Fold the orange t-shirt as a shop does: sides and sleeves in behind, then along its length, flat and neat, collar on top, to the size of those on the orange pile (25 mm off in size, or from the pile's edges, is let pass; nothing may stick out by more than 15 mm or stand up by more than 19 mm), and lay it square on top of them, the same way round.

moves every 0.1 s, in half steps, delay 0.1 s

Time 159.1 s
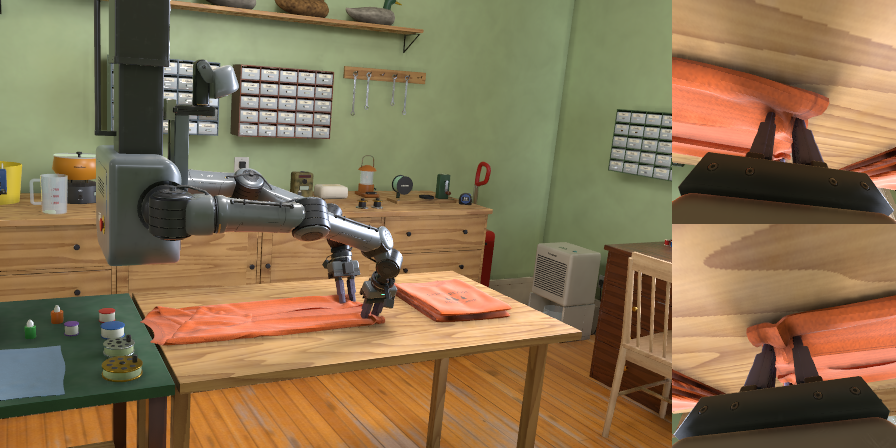C511 R539670738482590540409501458026e491582663 L524671770519590461591499542026e436583782

R486514496 L489508495
R487514494497500501495 L489508495500500500490
R485514493 L487508494
R485514495499500502495 L488508497501500503491
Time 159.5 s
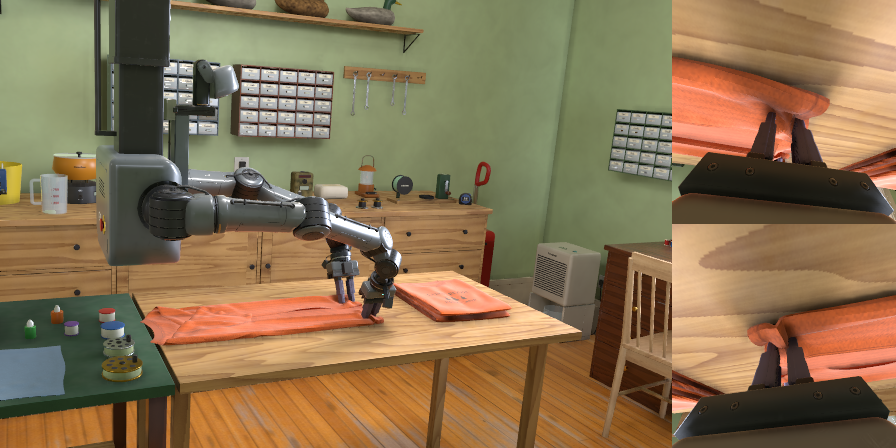C511 R538670738482590540409501458015e491582662 L523671769519590461591499542018e436582784

L489508495
R487514494499498502496 L490510493500500500497
R485514493 L489510495
R484514493 L489510495499500502500
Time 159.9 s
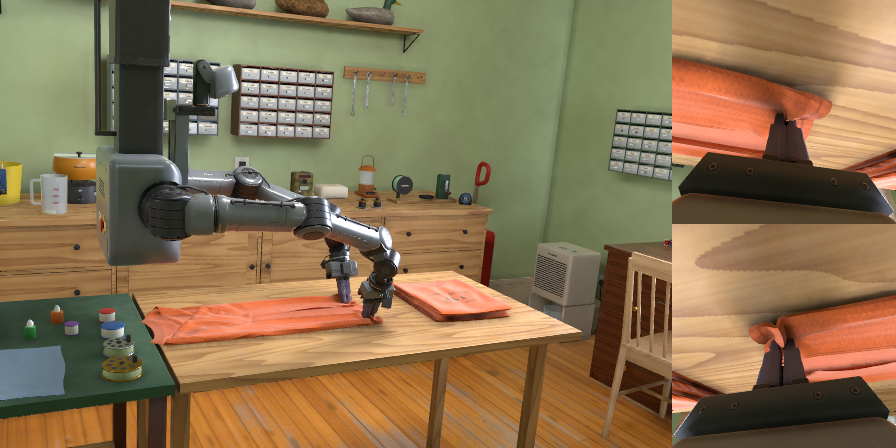C511 R537670737482590541409501458008e492581661 L522671769519590461591499542004e435582785

R484514493 L487510494
L487510494
R487512494
hold
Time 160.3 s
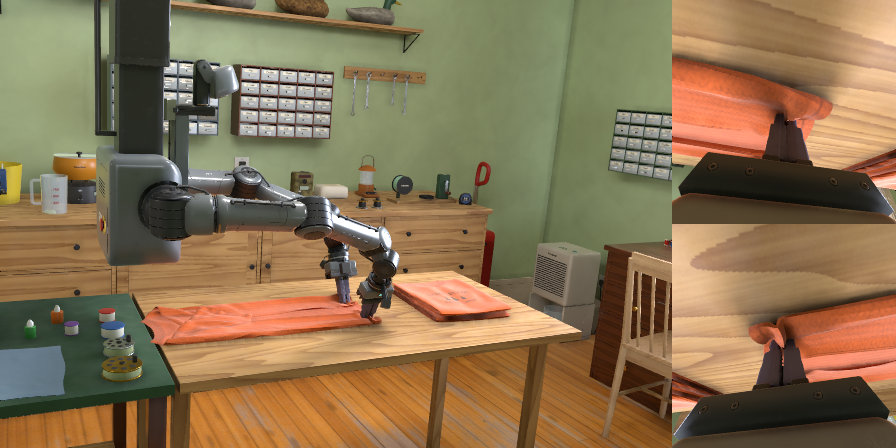C511 R537670737482590541409501458008e492581659 L521671769519590461591499542004e434581786

R491514496
R491514496
hold
L492512494
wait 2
R489504495497500501500 L489502495
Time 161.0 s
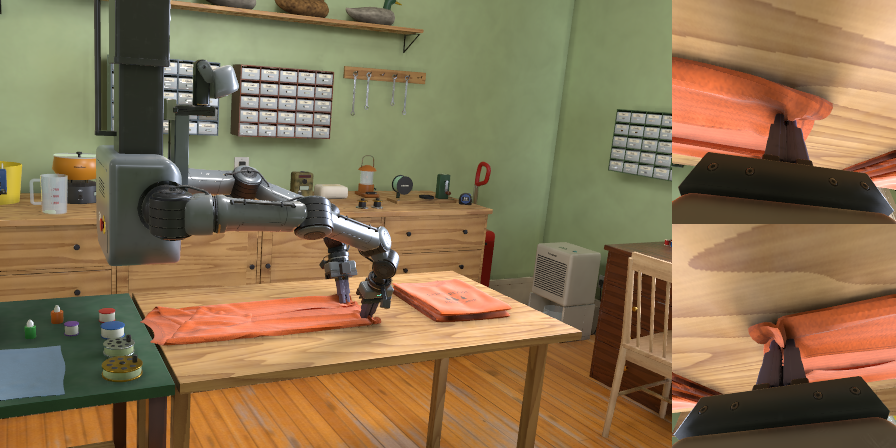C511 R536670737482590540409501458008e492581659 L521671769519590461591499542004e434581786

R488494492496502500500 L488492497
R490484493498502499500 L490482498500502500500
R496472494501500498500 L494470499502502496500
R500466496502500496500 L495464502502500496500
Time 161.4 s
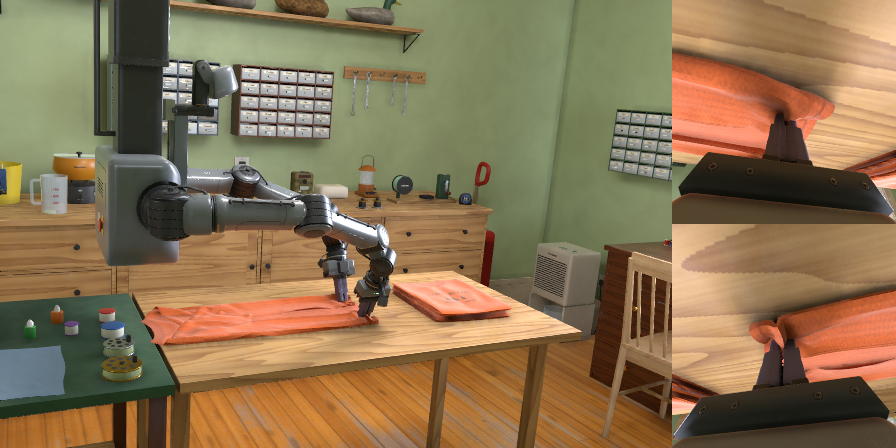C511 R534669736482590539409500458008e493579658 L519669768518590461591500542004e433579787

R495466498502500495500 L494466499500500496500
R489470495502500495500 L491470496500500496500
R489470495502500496500 L489472495502500495500
R493474497502500496500 L493474497
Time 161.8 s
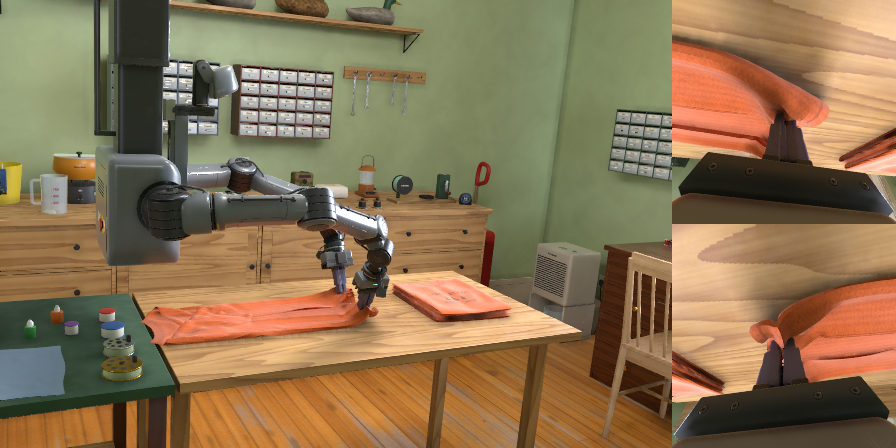C511 R533662735486590541409505458008e495573651 L518661768522590462591496542004e429574793

R495478498 L495480498502500496500
R496490498501500498500 L496488498
L498496499
hold
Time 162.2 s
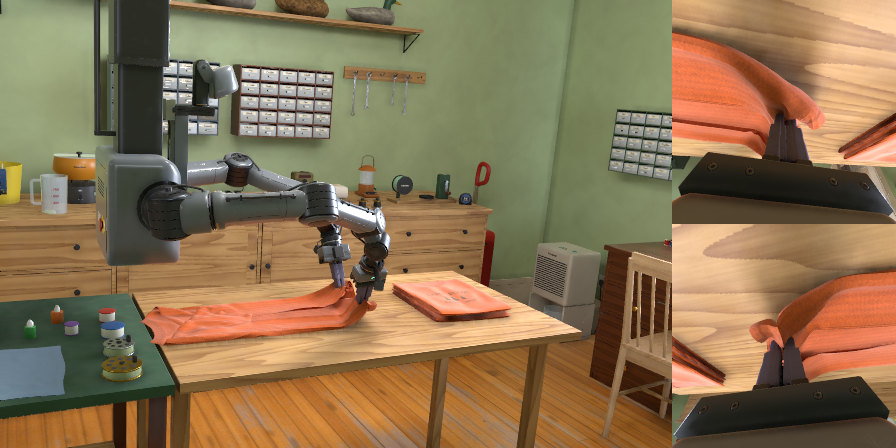C511 R532657734488590542409507459008e495570647 L517657767524590463591492542004e426571797

hold
hold
hold
hold
hold
